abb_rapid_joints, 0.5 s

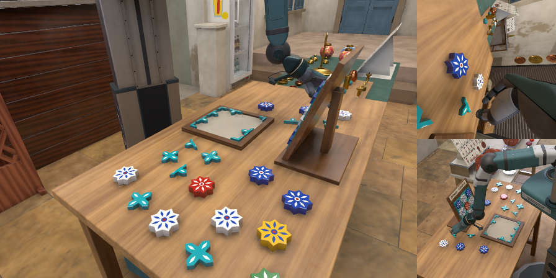R joints -50 87 85 -45 -53, 458 443 68, 64 1 -77, 1 100 2, 7, tips 15 31 125, 15 63 126, 6 44 74. Torso joints 935. Base. Camera 954 -259 392, -77 41 -49, 48 87 -4
MoveAbsJ [-49.8,86.8,85.1,-45.1,-53.2], vmax, fine, tool0;
g_MoveTo 7.2;
Set_thumb [14.9,31.1,124.7];
Set_index [15.3,62.9,125.9];
Set_middle [6.3,43.7,74.2];
Set_torso [935.4];
Set_base [0.0,0.0,0.0];

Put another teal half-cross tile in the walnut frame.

MoveAbsJ [-50.1,87.8,83.1,-44.4,-54.1], vmax, fine, tool0;
g_MoveTo 7.1;
Set_thumb [15.2,31.1,124.7];
Set_index [15.2,63.2,125.9];
Set_middle [6.2,43.7,73.7];
Set_base [0.1,0.0,0.0];
